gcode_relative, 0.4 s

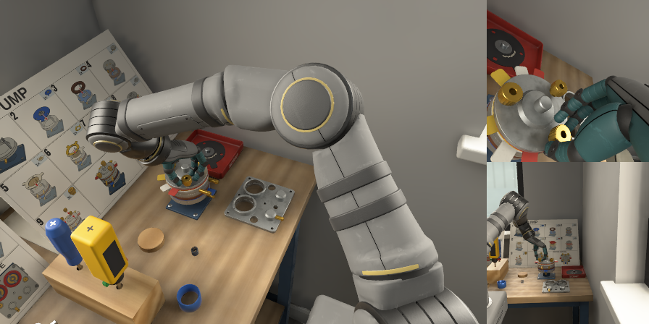R 479 -206 107, 1 0 -100, -49 -87 0, 20, tips 13 22 105, 20 55 105, 5 55 106. Base. Camera 143 204 638, 33 -64 -69, -90 -43 -3

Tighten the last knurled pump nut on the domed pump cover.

G91 G1 X-1.3 Y0.1 Z-1.2 A0.0 B0.2 C47.8 S21.1
